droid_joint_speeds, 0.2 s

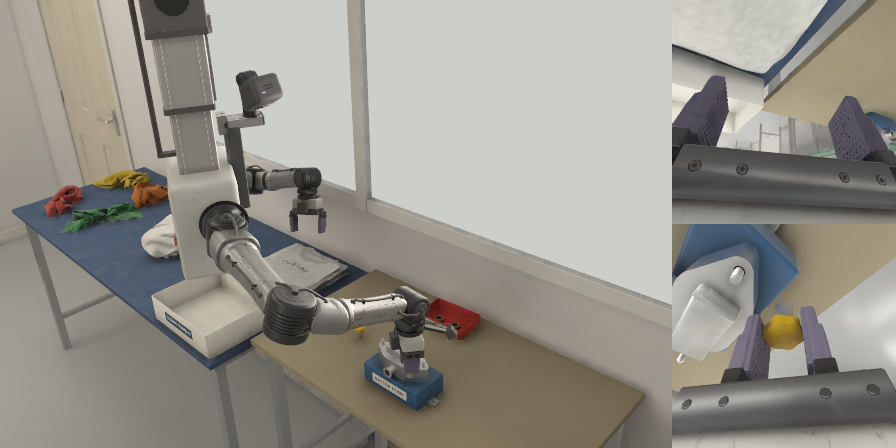R joints 83 80 -102 103 85 -72 -148, 429 -506 143, 0 0 -100, -15 -99 0, 31. L joints 32 57 -39 136 85 -95 117, 326 221 190, -13 -32 -94, 79 -61 9, 94. Torso joints 427. Base. Camera -3 -1705 1173, 19 87 -45, 97 -25 -6

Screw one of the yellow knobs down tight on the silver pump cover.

[0.14, -0.33, 0.18, -0.22, 0.14, -0.31, -0.81, 0.79, 0.00, 0.00, 0.00, 0.00, 0.00, 0.00, 0.00, 0.00, 0.000, 0.000, 0.000, 0.00]
